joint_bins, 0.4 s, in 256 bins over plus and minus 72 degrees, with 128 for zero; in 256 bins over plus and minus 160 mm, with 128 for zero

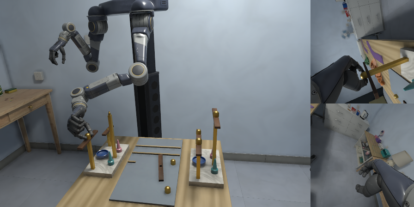R joints 86 30 -46 135 47 -113 -2, 331 -330 393, 0 0 -100, 100 0 0, 30, tips 15 24 125, 24 70 126, 7 69 125, -10 40 66, -21 39 59. L joints 29 40 -79 57 -29 -82 32, 574 352 189, -11 89 -44, -99 -12 0, 6, tips 16 -32 124, 16 -63 126, 6 -43 67, -10 -40 59, -21 -39 54. Torso joints 742. Base. Camera 964 1116 605, -68 -65 -34, -68 73 -5

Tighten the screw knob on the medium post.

128 128 128 128 128 128 128 81 128 128 128 128 128 128 128 128 128 128 128 128 128 128 128 127 127 128 129 128 126 128 0 128 128 128 128 129 127 128 127 126 128 128 128 128 127 127 128 128 128 128
